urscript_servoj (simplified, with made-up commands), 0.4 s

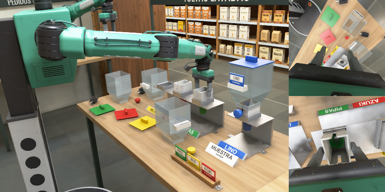R joints 82 12 -101 54 90 -75 27, 744 -92 196, 0 -1 -100, -26 97 -1, 74. L joints 107 80 -84 132 108 -105 7, 382 362 480, 0 0 -100, 74 68 0, 60. Torso joints 742. Base. Camera 106 -1285 710, 25 90 -36, 95 -29 -8
right: servoj([1.4272, 0.2167, -1.7586, 0.9413, 1.5753, -1.3114, 0.4769])
right: rq_move(83)
left: servoj([1.8687, 1.3982, -1.4635, 2.3075, 1.8812, -1.8254, 0.1223])
left: rq_move(117)
set_torso([0.742])
set_base([0.000, 0.000, 0.0000])

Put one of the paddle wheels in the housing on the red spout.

right: servoj([1.5159, 0.3084, -1.7540, 1.1484, 1.5913, -1.3643, 0.4490])
left: servoj([1.7501, 1.5778, -1.5346, 2.3425, 1.7641, -1.7351, -0.2606])
left: rq_move(182)
set_base([0.000, 0.000, -0.0002])
